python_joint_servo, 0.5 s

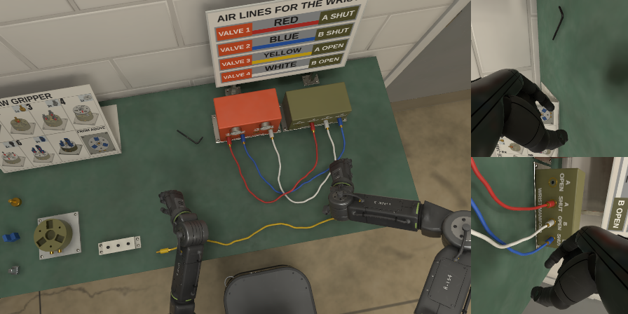R joints 90 46 -121 109 24 -77 56, 547 -286 125, 14 -69 -71, 96 26 -6, 17, tips 13 19 105, 13 60 106, 6 36 63, -8 34 56, -18 32 50. L joints 15 20 -14 109 -14 -80 -17, 547 310 127, 14 69 -71, -96 26 6, 17, tips 12 -19 104, 13 -60 105, 6 -37 62, -8 -34 55, -18 -33 50. Torso joints 850. Base. Camera 383 110 1263, 23 -4 -97, -18 -98 0
right.servo_j([1.570, 0.810, -2.117, 1.908, 0.414, -1.344, 0.971])
right.gripper.move(0.017)
right.move_thumb(0.013, 0.019, 0.105)
right.move_index(0.013, 0.060, 0.106)
right.move_middle(0.006, 0.036, 0.063)
right.move_ring(-0.008, 0.034, 0.056)
right.move_little(-0.018, 0.032, 0.050)
left.servo_j([0.261, 0.352, -0.243, 1.907, -0.241, -1.401, -0.297])
left.gripper.move(0.017)
left.move_thumb(0.012, -0.019, 0.104)
left.move_index(0.013, -0.060, 0.105)
left.move_middle(0.006, -0.037, 0.062)
left.move_ring(-0.008, -0.034, 0.055)
left.move_little(-0.018, -0.033, 0.050)
torso.move(0.850)
base.move(0.000, 0.000, 0.000)

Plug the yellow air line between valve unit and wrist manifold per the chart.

right.servo_j([1.577, 0.821, -2.117, 1.941, 0.406, -1.365, 0.978])
right.gripper.move(0.016)
right.move_thumb(0.013, 0.019, 0.104)
right.move_index(0.012, 0.060, 0.105)
left.servo_j([0.243, 0.359, -0.236, 1.941, -0.239, -1.411, -0.297])
left.move_index(0.013, -0.059, 0.105)
left.move_middle(0.005, -0.037, 0.061)
base.move(-0.033, 0.008, 0.000)
